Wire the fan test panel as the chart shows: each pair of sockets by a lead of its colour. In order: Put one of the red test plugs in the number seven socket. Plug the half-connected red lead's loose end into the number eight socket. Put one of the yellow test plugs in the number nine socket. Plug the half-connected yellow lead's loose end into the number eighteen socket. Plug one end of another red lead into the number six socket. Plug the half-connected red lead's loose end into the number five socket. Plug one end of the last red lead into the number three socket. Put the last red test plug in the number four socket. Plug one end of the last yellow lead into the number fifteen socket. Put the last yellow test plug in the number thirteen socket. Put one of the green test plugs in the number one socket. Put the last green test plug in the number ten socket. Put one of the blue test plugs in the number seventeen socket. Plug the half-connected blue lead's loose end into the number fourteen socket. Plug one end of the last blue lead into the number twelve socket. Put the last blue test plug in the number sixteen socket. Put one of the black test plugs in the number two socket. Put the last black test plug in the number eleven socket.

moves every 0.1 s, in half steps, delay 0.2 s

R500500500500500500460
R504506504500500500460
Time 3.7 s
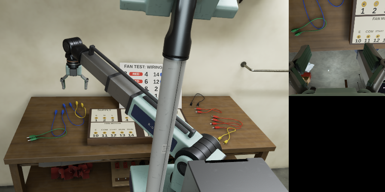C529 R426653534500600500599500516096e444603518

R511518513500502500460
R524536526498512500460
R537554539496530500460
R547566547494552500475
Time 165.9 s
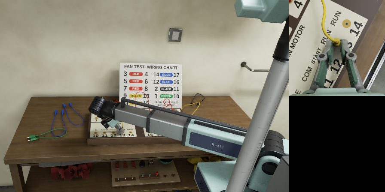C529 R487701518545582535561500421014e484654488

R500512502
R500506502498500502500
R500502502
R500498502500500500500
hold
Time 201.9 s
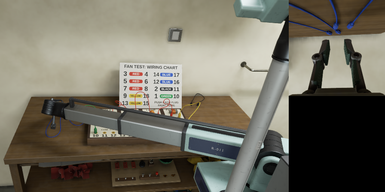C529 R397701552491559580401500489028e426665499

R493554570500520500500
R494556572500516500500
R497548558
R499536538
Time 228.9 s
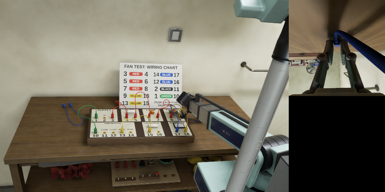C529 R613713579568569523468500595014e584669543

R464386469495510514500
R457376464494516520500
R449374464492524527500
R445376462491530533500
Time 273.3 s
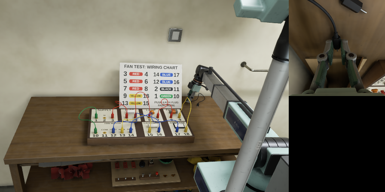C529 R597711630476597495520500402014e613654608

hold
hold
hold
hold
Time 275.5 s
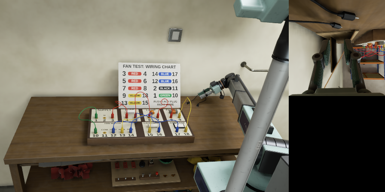C529 R618701633419559494507500400027e660665611

R498504496500494496497
R497508492500486494500
R495512490503470486500
R495514490504454478500
R493514489508436471500
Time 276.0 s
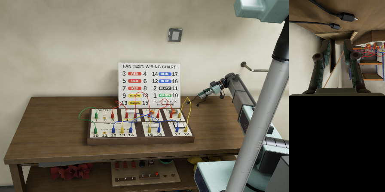C529 R618701632420560492510500400024e660665612

R491516487513424465500
R491518487519418463500
R489518487523416466500
R489518487527414468500
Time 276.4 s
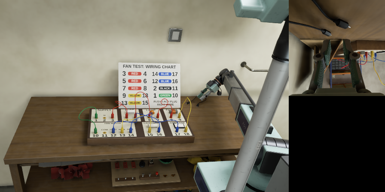C529 R617703631432569476534501406024e651661621

R489520487526416472500
R489528487524426478500
R491536487519440485500
R493538487513460493500
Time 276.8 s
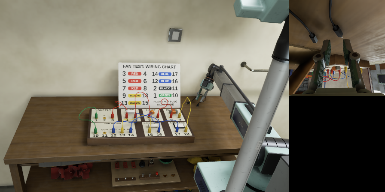C529 R615707628467585460578501437024e634657626

R495534490
R497522492
hold
hold
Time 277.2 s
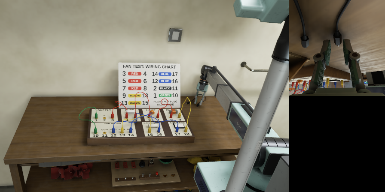C529 R614713626483590461592500461024e624659624

hold
hold
R500500500500500500476
hold
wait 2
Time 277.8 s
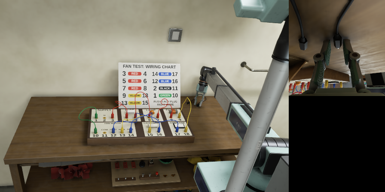C529 R613714626483591461592500462024e624661623

hold
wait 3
R496494496
R491488491500502500500
R478482478500514500500
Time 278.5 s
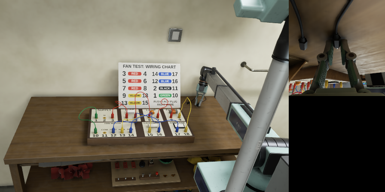C529 R613714626484591461592500462014e624661623

R469480465500528500500
R463486459500550500500
R463492457500568500500
R465498459500582500500
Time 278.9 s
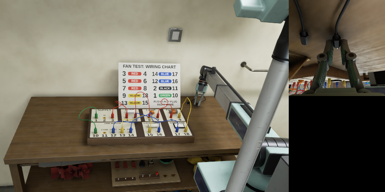C529 R611712623481591462590500456014e623658620

R465502461500584500500
R463506459500576500500
R463512459500560502500
R469514465500538502500
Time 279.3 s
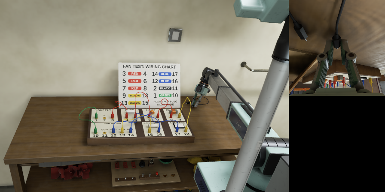C529 R605711617470591471569500428014e624657607

R476514474500520500514
R485510485
hold
hold
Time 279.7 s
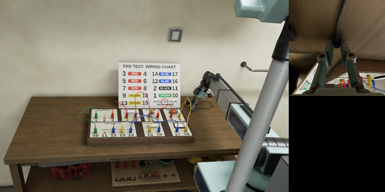C529 R599713610461591483542500409015e623659595

hold
hold
R504488506
R509472515500502504500
R520450530495512514500
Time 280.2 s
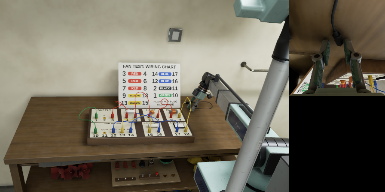C529 R598714609462591483541500409028e622660594

R533434543492522525500
R545434560487534537500
R556444575486542547500
R562460583488542547500
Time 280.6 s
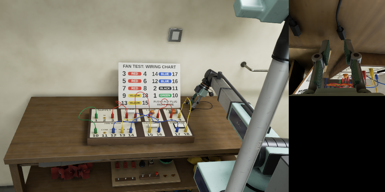C529 R600709612458589483538500407028e627655598

R561474585493536544500
R550484572496524530500
R538490555
R521494534
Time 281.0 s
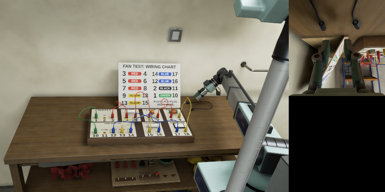C529 R610699626432573491514500401028e647656606

hold
hold
hold
hold
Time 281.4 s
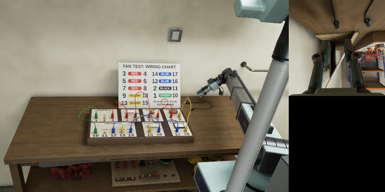C529 R615698633427568494509500400028e654658612

R496506500500500500495
R488514499
R476526500500498506500
R464538499499494510500
R454550498499490516500
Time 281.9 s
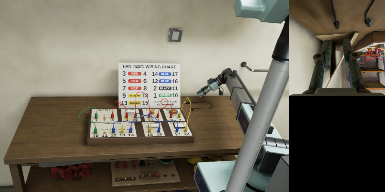C529 R615698633427568494509500400025e653658612

R446558498499488518500
R446558496499492516500
R450552496
R460540495500498504500
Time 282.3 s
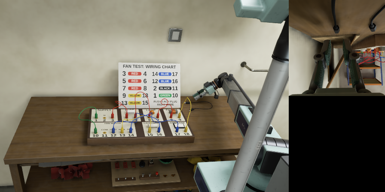C529 R608706633422562490513500401023e650668614

R472526498
R484516499
hold
hold
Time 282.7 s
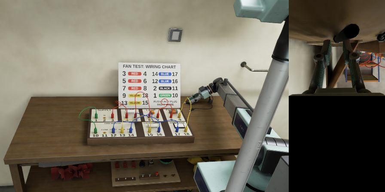C529 R601713632420559488515500401023e644676614

hold
R500498500500500500477
hold
hold
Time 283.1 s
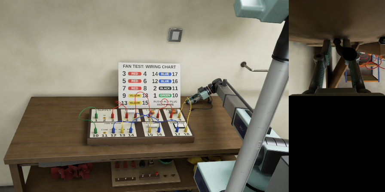C529 R600714632420559488515500401023e644677614

hold
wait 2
R502486498
R502466496500500498500
R503428492500500494500
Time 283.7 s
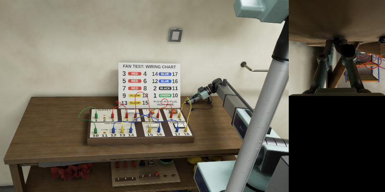C529 R600714632420559488515500401014e644676614

R501394488501500488500
R499364486504498478500
R497348484505494468500
R495344482507488460500
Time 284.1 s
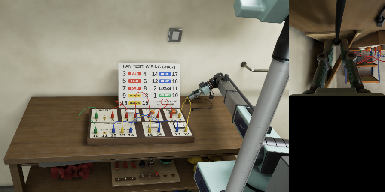C529 R600702631423562488515500401014e643667613

R494344479508482454500
R494346477510478451500
R494348477512472449500
R494352477516468447500
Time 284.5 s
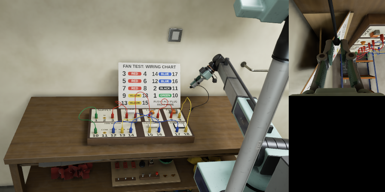C529 R600677628439578486522500402014e635637611

R494356477518462449500
R494360475520458449500
R496362474522454452500
R496366472524450456500
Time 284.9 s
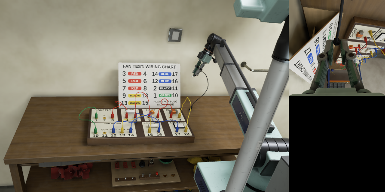C529 R599655625464592486537500407014e621608608

R498370470525446460500
R501376464525442464500
R501380458527440468500
R500388450526438472500
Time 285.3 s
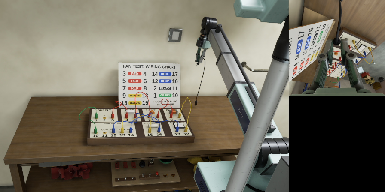C529 R598630619495600494564499423014e606584601

R495396439528438476500
R486408429525436482500
R474416418523436486500
R457428408521434490500
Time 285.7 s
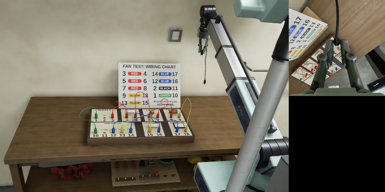C529 R598612611509599511586497450014e598568586

R439438405519434491500
R421450406514434495500
R405462412512434497500
R392474423508432499500
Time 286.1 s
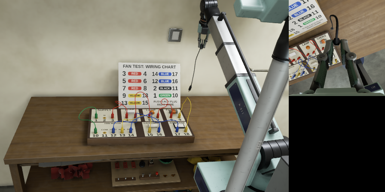C529 R590600596509596526599495484014e593559564

R381482432504432498500
R374486446500432498500
R371490456498432498500
R368490464496432498500
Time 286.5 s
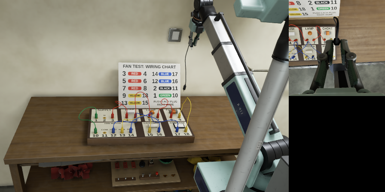C529 R575595585500595532598494518014e583556547

R366490465494430496500
R366490465494430494500
R364490463494430494500
R365490459495432492500
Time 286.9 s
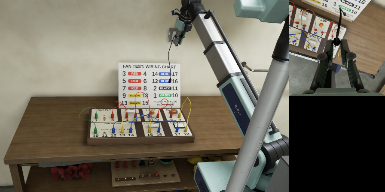C529 R551594577489595528581492558014e569554543

R365488457495432490500
R365488455495432488500
R365488453495432488500
R365488455497432488500
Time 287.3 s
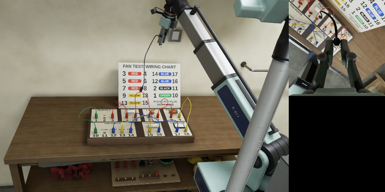C529 R532592571485597521556491582014e552551542

R365488459499432490500
R364490463499432490500
R364490467501432490500
R364490469503432492500
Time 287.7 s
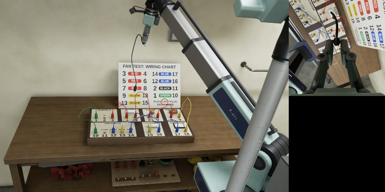C529 R507590563486598513515489598014e531548541

R364490469503432492500
R364490465504432494500
R363492461504434496500
R361496457504434498500
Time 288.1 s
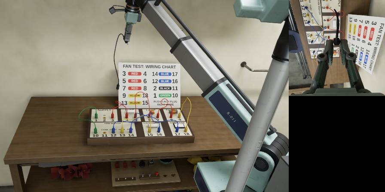C529 R487589559487599509481489598014e510545539

R359500455502434500500
R357508455502434500500
R355516454502438502500
R353530458502442502500
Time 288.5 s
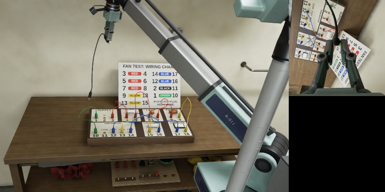C529 R462588551486599506442487580014e489544535

R351542462502446502500
R352556470502450502500
R356570475502454502500
R363584479500460502500
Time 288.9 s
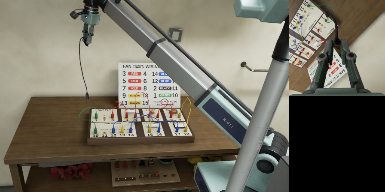C529 R437593544485599502419486557014e468547532

R375600480502464500500
R391614481502470500500
R409630481504476500500
R435644485504484500500
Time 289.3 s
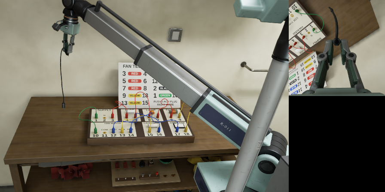C529 R415607541484599499408486537014e447558531

R457654487504488500500
R487660493504494500500
R512662499502496500500
R540658505492498499500
